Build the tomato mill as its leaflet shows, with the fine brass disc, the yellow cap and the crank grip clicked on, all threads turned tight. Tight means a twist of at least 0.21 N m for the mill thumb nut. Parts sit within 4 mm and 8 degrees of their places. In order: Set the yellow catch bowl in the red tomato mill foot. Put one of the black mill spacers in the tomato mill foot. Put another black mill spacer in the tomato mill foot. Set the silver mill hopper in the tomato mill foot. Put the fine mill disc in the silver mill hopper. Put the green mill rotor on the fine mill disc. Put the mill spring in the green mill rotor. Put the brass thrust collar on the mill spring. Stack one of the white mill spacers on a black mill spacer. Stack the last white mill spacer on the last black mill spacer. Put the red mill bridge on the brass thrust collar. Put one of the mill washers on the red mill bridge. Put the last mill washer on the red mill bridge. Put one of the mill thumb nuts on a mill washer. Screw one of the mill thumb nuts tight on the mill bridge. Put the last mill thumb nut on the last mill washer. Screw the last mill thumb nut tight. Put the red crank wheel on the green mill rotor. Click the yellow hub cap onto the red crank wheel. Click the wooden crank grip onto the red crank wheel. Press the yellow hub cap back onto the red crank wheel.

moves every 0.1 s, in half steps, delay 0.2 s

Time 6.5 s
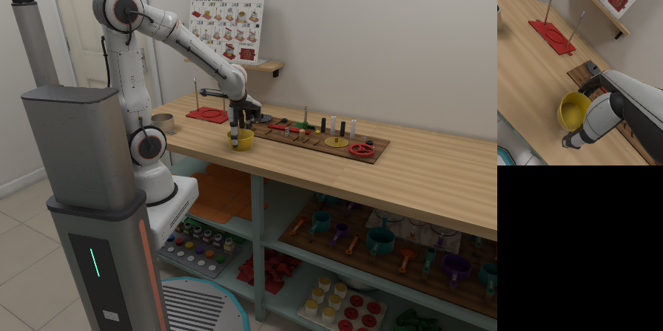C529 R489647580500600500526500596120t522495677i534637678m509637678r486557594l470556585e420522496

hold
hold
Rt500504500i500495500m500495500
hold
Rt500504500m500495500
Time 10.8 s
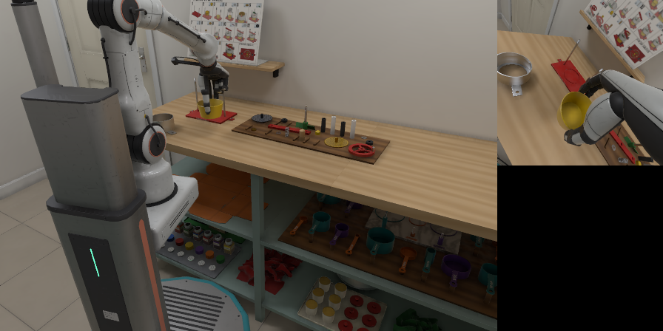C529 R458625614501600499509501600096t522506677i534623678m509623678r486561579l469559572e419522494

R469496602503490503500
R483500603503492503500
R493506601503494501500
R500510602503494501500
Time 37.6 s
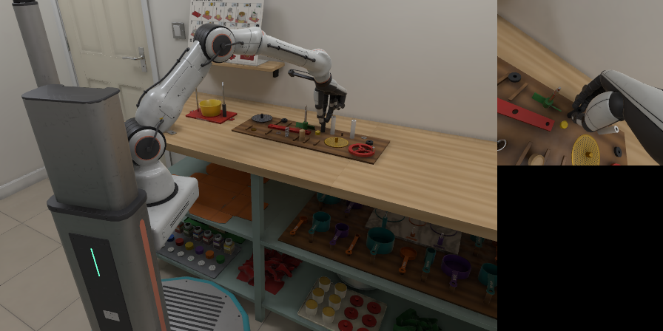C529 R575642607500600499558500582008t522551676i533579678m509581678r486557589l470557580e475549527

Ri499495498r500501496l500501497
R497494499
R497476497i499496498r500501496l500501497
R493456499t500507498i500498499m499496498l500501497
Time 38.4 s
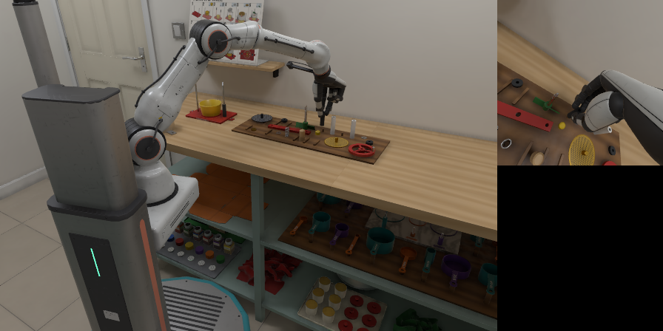C529 R573632606500600500558500582008t522551676i534579678m508581678r486559580l469559573e472547526

R407446507498498501500t499510497i499496499m500494498r500502499
R403452513
R401458518499496503500i499495498
R400462520
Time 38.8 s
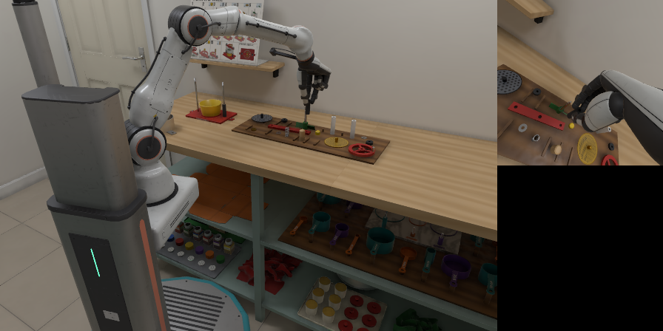C529 R556620608501600500557499582007t522552676i534579678m509581678r486561579l469559572e459536522

R402466524499496503500
R400468529
R401470533498496501500
R404472534
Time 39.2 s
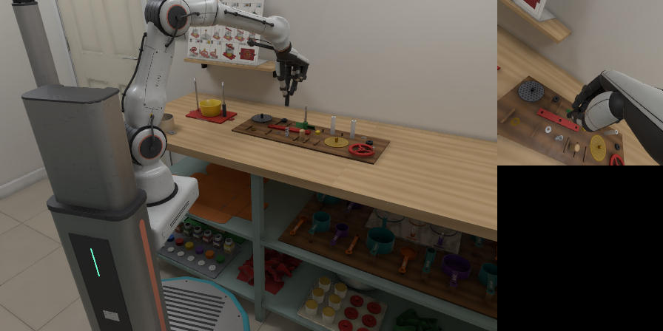C529 R535613613501600500555500583007t522552676i533578677m509581678r486561579l469559572e446529517

R403474539
R405476542501496502500
R407476546
R409478547499496503500
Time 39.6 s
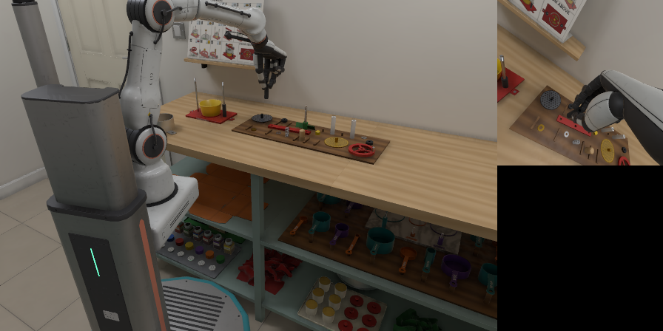C529 R514607621501600500554500584007t522552676i533578677m509581678r486561579l469559572e436526513

R408480550
R409480551501496502500
R411482553
R414482554501496502500
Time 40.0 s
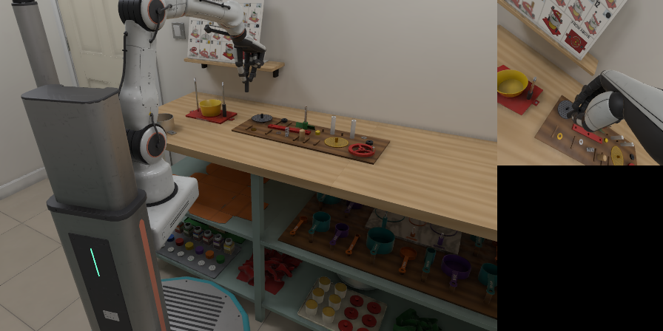C529 R495603632501600499552500586007t522552676i533578677m509581678r486561579l469559572e431525513

R414484558
R416484559500498500500
R417486561500496500500
R420486562
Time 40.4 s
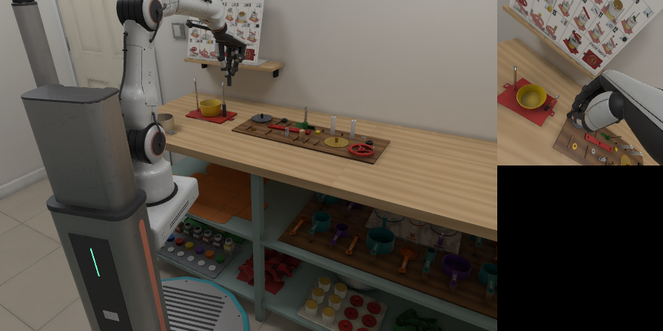C529 R476599644501600499550500587007t522552676i533578677m509581678r486561579l469559572e428525517

R422488563503496501500
R421488564
R421490566501496502500
R424492567
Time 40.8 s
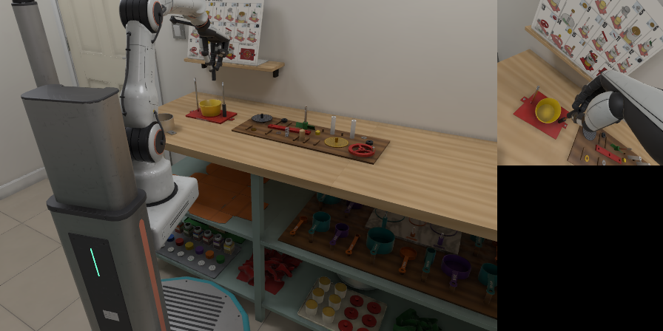C529 R459597659502600499548500588007t522552676i533578677m509581678r486561579l469559572e426528526

R426496566
R431498562503496501500
R449502548t498510497i499497499m500493497
R468506531
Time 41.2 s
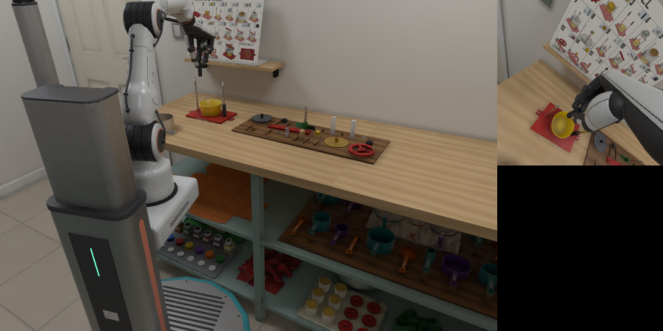C529 R442595674501600499546501589007t522552676i533578677m509581678r486561579l469559572e423534539

R487504514
hold
R501498497
hold
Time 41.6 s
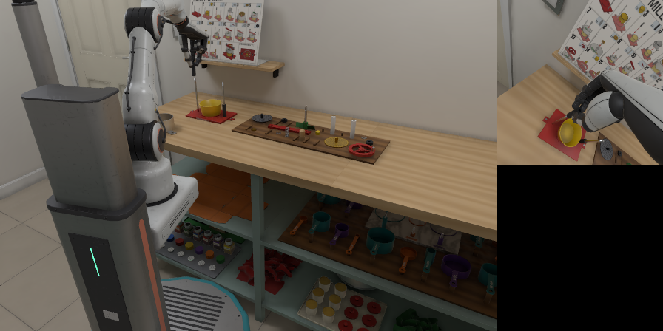C529 R436597680501600499545500589007t521551676i533578677m509581678r486561579l469559572e421538546

hold
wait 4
R505496496
R507496495
hold
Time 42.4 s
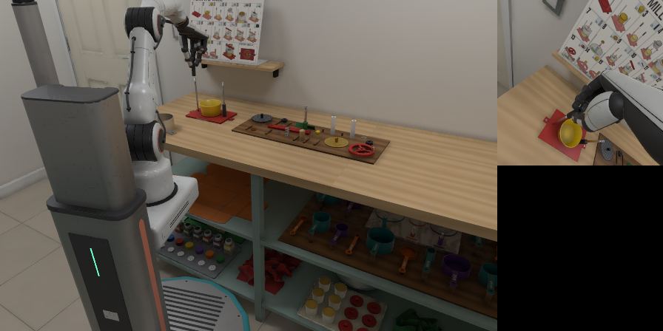C529 R436597680501600500545500589007t521551676i533578677m509581678r486561579l469559572e421538546

hold
hold
R499502498
R500504500501500497500
R500506500500500496500
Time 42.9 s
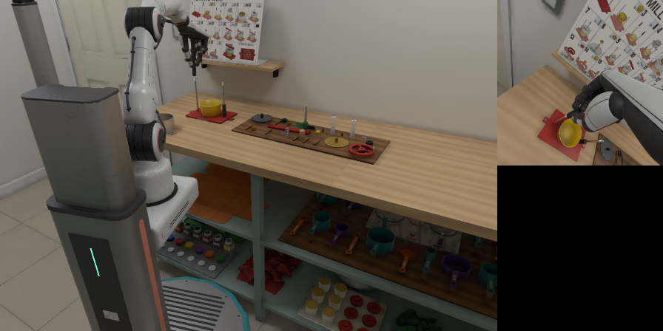C529 R436596680501600500545500589007t521551676i533578677m509581678r486561579l469559572e421538545

R499504498
R499506498501498497500
R501506497
R501508497
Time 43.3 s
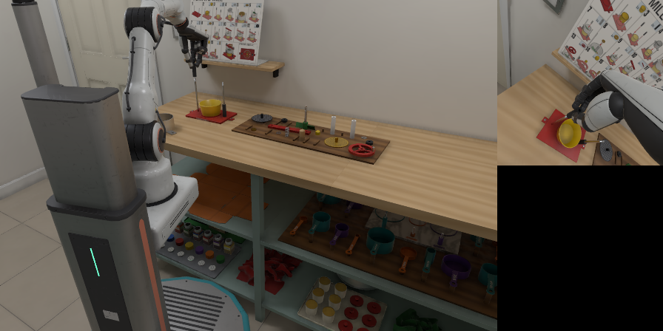C529 R436598680503600500545499589007t521551676i533578677m509581678r486561579l469559572e421538546

R501508497
hold
R501500497
hold
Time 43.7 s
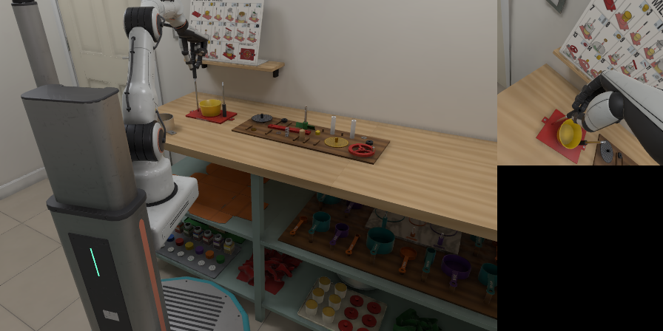C529 R436600680504600500544498590007t521551676i533578677m509581678r486561579l469559572e421538545

hold
R501518497
R501540497498500501500t499509497i500497499m499492496
R501560497
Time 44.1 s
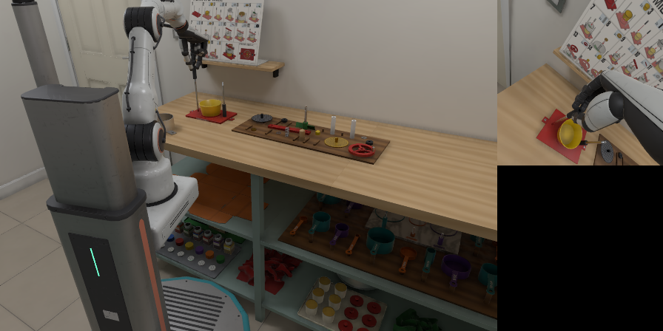C529 R436601681503600501544498590007t521551676i533578677m509581678r486561579l469559572e421538545

R504564498496502502500
R503570497496502502500
R502570499495500504500t499508498i499498500m500494497
R502572499495500504500
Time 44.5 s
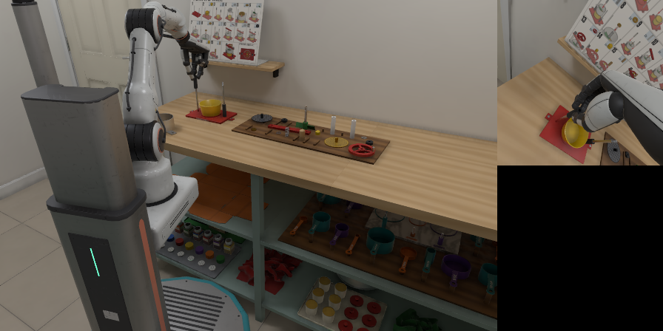C529 R436614681503600498545501589007t521551676i534578677m508581678r486561579l469559572e421539547

R504568498494500502500t499510497i499497499m500493497
R503570497496500502500
R501566497498500501500
R501558497498500501500
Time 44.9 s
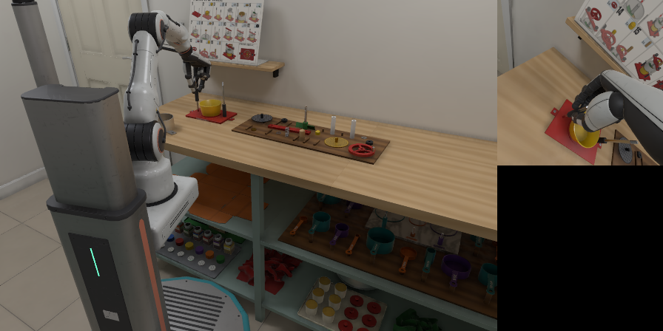C529 R436629681500600494545506589007t521551676i533578678m508581677r486561579l469559572e422542551

R501546497
R503524497
hold
hold
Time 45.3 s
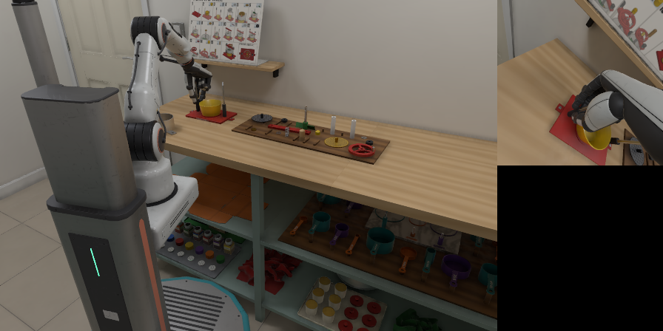C529 R436641681500600492545507589007t521551676i533578677m508581677r486561579l469559572e422545555

hold
Rt499505499i500499500m500497499
Rt500501500i500499500m500499500
Rt500499500i500501500m500501500
Rt500499500i500502500m500502500
Rt500498500i500503500m500503500
Rt500497500i500503500m500503500
Rt500491500i500512500m500508500r500498505l501498504
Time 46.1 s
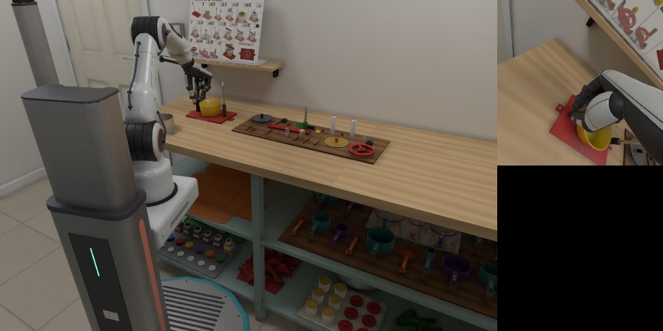C529 R436641681500600493545507589010t522549677i534579678m508582678r486561579l469559572e422545555

Rt500487500i500514500m500513500l500498504
Rt500483500i500519500m500517500r500497510l501498508
Rt500482500i500519500m500518500r500499506l501498506
Rt500482500i500519500m500518500r500500505l500500504
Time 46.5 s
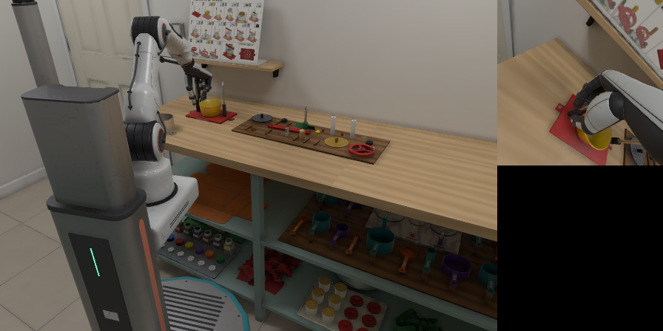C529 R436641680500600492545507589027t522541677i534590678m508590678r486559583l469557575e422546555

Rt500482500i500518500m500518500r500500503l500500502
Rt500482500i500517500m500518500r500500503l500500503
Rt500482500i500517500m500518500l501499503
Rt500483500i500517500m500517500r500499502l501500502
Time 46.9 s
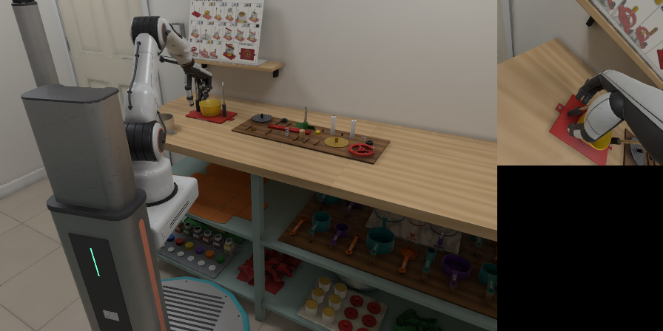C529 R436641680500600492545507589073t522519677i534613678m508613678r486558590l469556581e422545555

Rt500489500r500499502l501500501
hold
hold
hold
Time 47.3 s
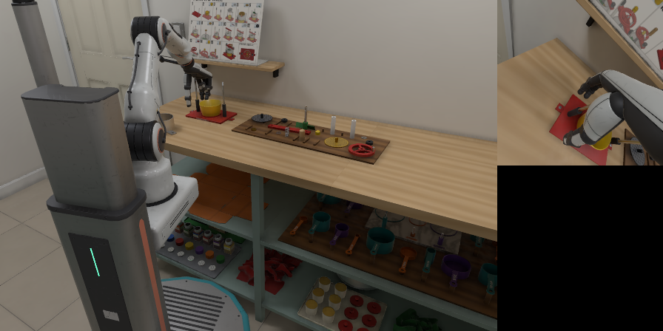C529 R436641681500600492545507589115t521498677i534634678m509635678r486557593l470556584e422545555

hold
R501490497
R501476497
R499458498
R499440498
R501428497
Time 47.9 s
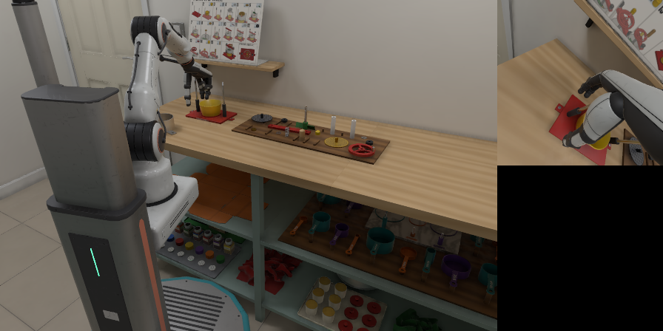C529 R436639680500600492545507589117t521497677i534636678m509636678r486557594l470556584e422545554

R501422497
R502420499
R499418498
R497428493
